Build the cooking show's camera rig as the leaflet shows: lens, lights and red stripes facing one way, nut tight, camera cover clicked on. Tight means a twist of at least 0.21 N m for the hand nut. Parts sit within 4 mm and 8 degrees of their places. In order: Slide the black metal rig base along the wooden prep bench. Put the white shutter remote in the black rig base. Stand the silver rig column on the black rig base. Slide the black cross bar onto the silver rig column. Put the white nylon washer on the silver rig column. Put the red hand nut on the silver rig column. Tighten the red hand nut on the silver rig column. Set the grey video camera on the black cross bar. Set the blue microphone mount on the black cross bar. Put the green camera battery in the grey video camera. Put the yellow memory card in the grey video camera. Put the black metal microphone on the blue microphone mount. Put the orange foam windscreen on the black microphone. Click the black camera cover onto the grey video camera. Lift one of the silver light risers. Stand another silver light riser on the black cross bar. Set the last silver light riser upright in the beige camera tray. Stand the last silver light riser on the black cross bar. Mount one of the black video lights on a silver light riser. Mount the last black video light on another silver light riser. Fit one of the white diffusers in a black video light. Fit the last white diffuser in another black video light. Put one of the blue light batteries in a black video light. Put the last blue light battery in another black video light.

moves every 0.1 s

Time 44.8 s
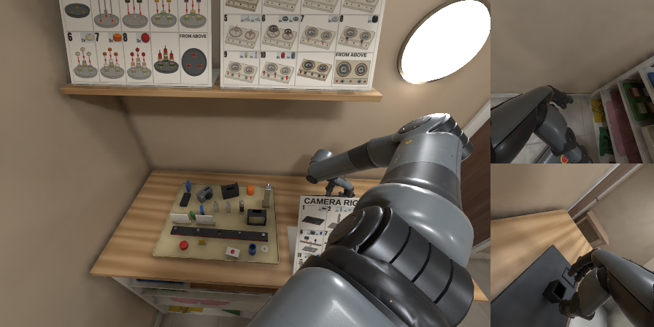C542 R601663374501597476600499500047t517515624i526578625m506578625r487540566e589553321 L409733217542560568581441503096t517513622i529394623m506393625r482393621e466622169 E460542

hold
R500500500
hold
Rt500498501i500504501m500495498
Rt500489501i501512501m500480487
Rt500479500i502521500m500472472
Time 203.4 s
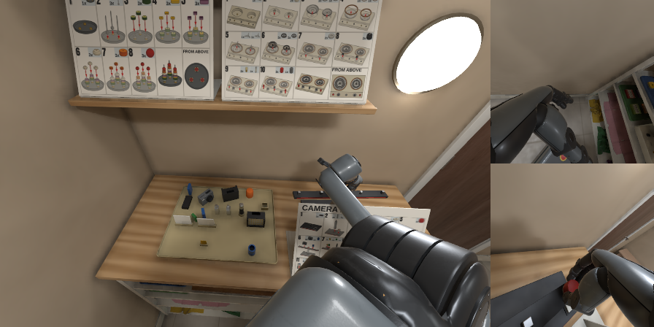C542 R601651373500600500587500549021t517529623i525565624m506569624r486542556e589610269 L409733217542560568581441503096t517513622i529394623m506393625r482393621e466622169 E460542

R501499499500520500500
R501499499500513500500
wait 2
Rt503527490i499490497m500485494
Rt501511497i500496499m500494498
Rt500499500i500501500m500501500
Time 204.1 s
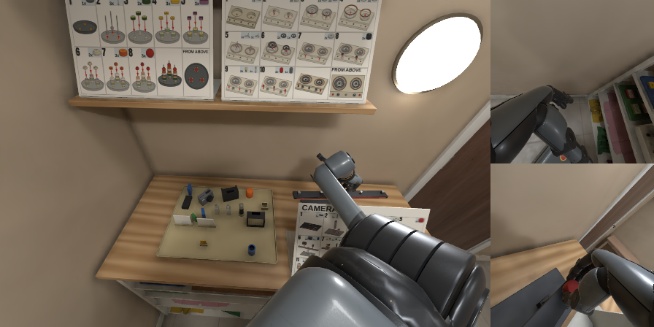C542 R601651373500600500594500535021t517529623i525565624m506568624r486542556e585613274 L409733217542560568581441503096t517513622i529394623m506393625r482393621e466622169 E460542

R500499499500500500500t500499500i500501500
Rt500499500i500502500m500502500
Rt500499500i500502500m500502500
Rt500496499i500505500m500505500r500500501
Rt499493499i501506500m500505500r500499505
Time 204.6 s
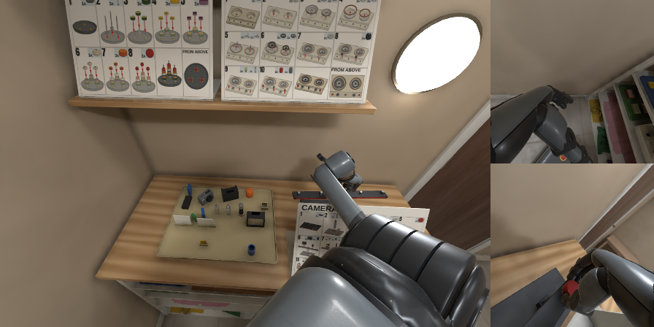C542 R601650373500600500594500535029t517525623i526569624m506572624r486542556e585613274 L409733217542560568581441503096t517513622i529394623m506393625r482393621e466622169 E460542

Rt499493500m500502500r500497506
Rt500496501i500503501r500498507
R500500500500499500500t500499501r500499506
R501500499500489499500
R502499497500477499500t500501500e518488480
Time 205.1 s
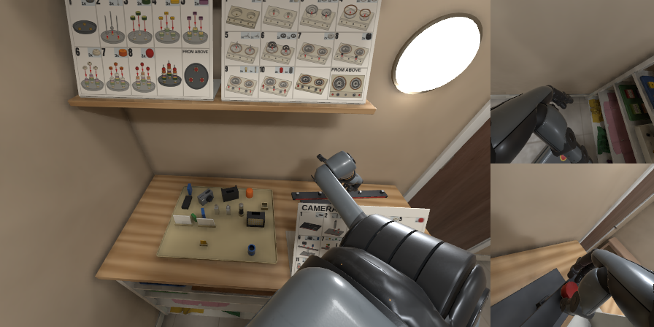C542 R602651373501600500591499541039t517519624i526574625m506574624r487540566e586612272 L409733217542560568581441503096t517513622i529394623m506393625r482393621e466622169 E460542

R502499497500463500500
R501499499500452500500r500500501
R500499499500447500500e531463474
R499499500500446501500
R499499500501449501500
